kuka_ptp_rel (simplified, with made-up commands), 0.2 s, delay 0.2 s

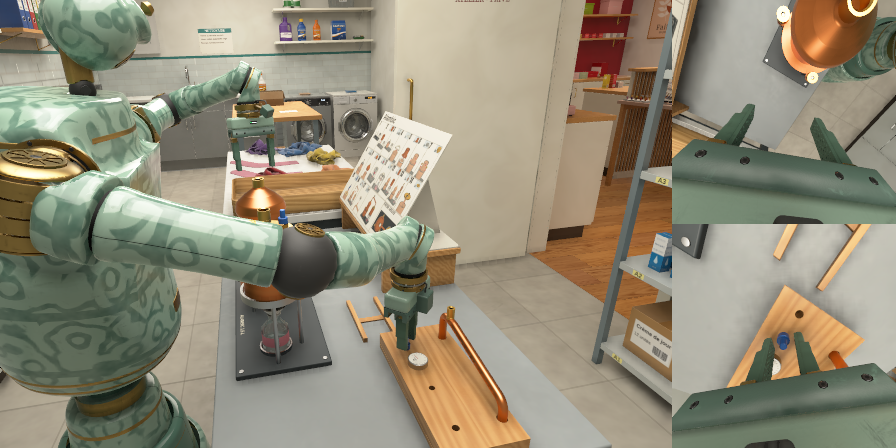R joints 80 11 -90 55 105 -91 -63, 583 -98 58, 0 0 -100, 71 71 0, 29. L joints 119 88 -92 130 150 -124 14, 333 366 322, 2 -9 -100, -96 -29 0, 79. Torso joints 318. Base. Camera 311 -769 582, 19 91 -36, 98 -21 -3

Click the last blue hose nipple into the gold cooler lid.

R: PTP_REL {A1 0.00, A2 -0.03, A3 0.00, A4 -0.07, A5 0.01, A6 0.00, A7 -0.04}
R: GRIP(0.0)
